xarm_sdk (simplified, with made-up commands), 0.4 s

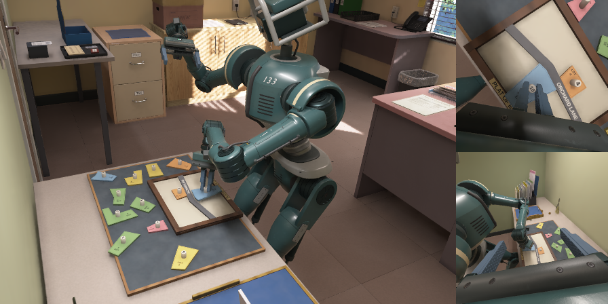R 296 -255 434, 21 91 -35, 97 -17 15, 110. L 311 4 58, 22 25 -94, 69 -73 -3, 14. Base. Camera 787 1065 838, -41 -78 -48, -89 45 4
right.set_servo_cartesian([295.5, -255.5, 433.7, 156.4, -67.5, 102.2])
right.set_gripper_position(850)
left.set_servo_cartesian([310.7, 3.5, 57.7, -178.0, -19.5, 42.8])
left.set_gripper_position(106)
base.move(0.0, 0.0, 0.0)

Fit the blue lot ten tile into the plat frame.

left.set_servo_cartesian([312.0, 3.6, 53.0, -178.0, -19.5, 42.8])
left.set_gripper_position(56)
base.move(-0.2, 0.2, 0.0)
